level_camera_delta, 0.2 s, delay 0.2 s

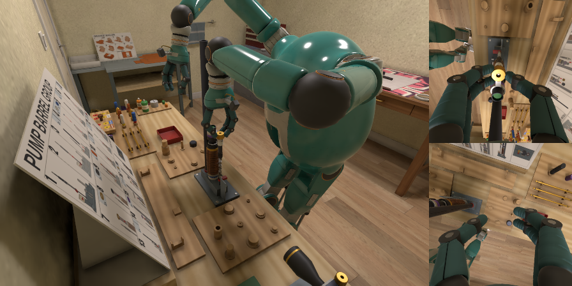R -149 283 815, -18 96 -20, -75 0 66, 45, tips 0 -32 145, 12 30 147, -12 30 147. L 9 353 610, -1 100 1, -88 -1 -48, 16, tips 0 16 145, 12 -19 146, -12 -16 146. Base. Camera 617, -1 54 84, 100 1 0

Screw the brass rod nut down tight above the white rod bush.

R500500500500500500501t500500500i500501500m500501500 L500500501498604501485t500489495i500512496m500510496 B500500500
